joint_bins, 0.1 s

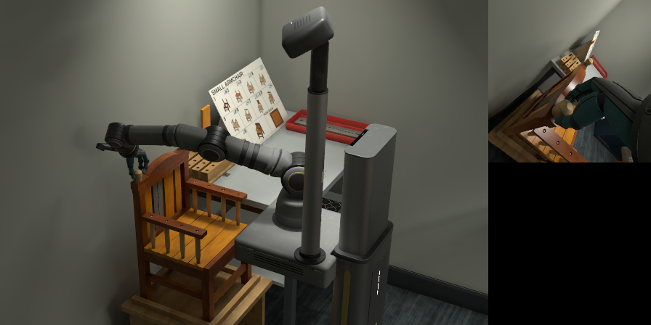R joints -27 65 -27 37 -12 89 102, 607 68 524, 0 0 -100, 3 -100 0, 31, tips 13 17 105, 18 60 106, 4 61 105. Torso joints 570. Base. Camera -818 1865 1782, 44 -77 -47, -87 -50 0

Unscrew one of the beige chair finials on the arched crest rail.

127 126 128 132 127 125 128 68 128 131 128 128 125 128 128 125 128 128 128 128 128
